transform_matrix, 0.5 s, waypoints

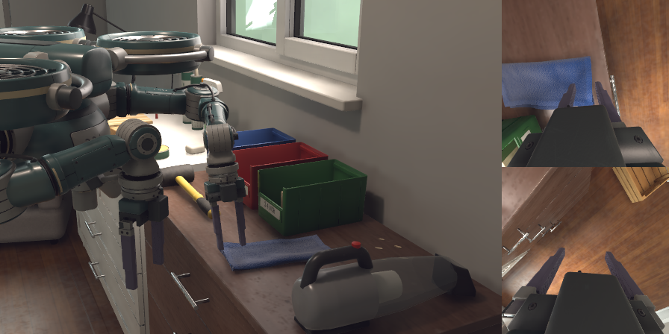R 349 -190 963, 0 0 -100, 0 -100 0, 80. L 387 111 884, 17 -11 -98, -80 -60 -7, 38. Camera 810 -964 1445, -32 89 -32, 94 34 1
right matrix: 1.000 0.000 -0.001 0.349 0.000 -1.000 0.001 -0.190 -0.001 -0.001 -1.000 0.963; gripper: 0.080
left matrix: 0.578 -0.798 0.167 0.387 -0.794 -0.598 -0.107 0.111 0.185 -0.071 -0.980 0.884; gripper: 0.038

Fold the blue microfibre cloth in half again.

right matrix: 1.000 -0.001 0.000 0.349 -0.001 -1.000 0.000 -0.190 0.000 0.000 -1.000 0.964
left matrix: 0.536 -0.811 0.235 0.387 -0.787 -0.580 -0.208 0.115 0.305 -0.074 -0.949 0.858; gripper: 0.026
